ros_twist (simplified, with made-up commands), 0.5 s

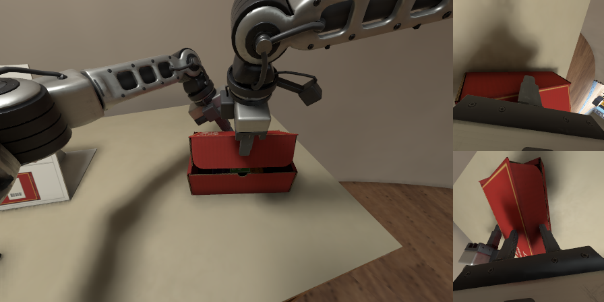R 405 -98 148, 27 -4 -96, -95 12 -28, 45. L 544 -95 69, -6 -49 -87, -12 -86 50, 0. Base. Head -10 42. Camera 122 -14 377, 73 -13 -67, -17 -99 0

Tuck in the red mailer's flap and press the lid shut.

right_twist: {linear: {x: -0.005, y: -0.001, z: -0.027}, angular: {x: -0.04, y: -0.40, z: 0.00}}
right_gripper: {position: 0.042}
left_twist: {linear: {x: 0.000, y: 0.000, z: 0.000}, angular: {x: 0.00, y: 0.00, z: 0.00}}
left_gripper: {position: 0.000}
cmd_vel: {linear: {x: 0.000, y: 0.000}, angular: {z: 0.000}}
head: {pan: 0.00, tilt: 0.00}
